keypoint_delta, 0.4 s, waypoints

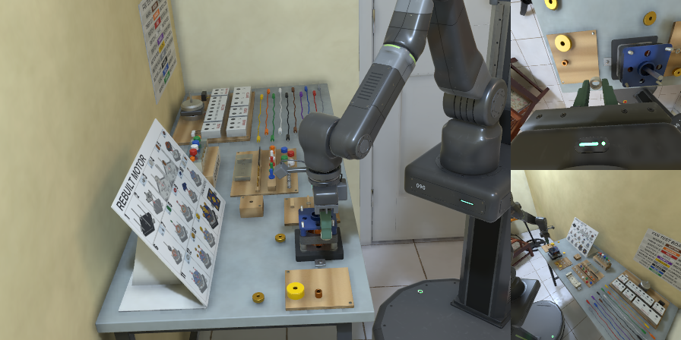R 86 707 1023, 0 100 0, 4 0 100, 23. Base. Camera 826, -4 47 88, 100 9 0

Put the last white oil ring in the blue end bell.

R492451572500500509500500493 B500500500
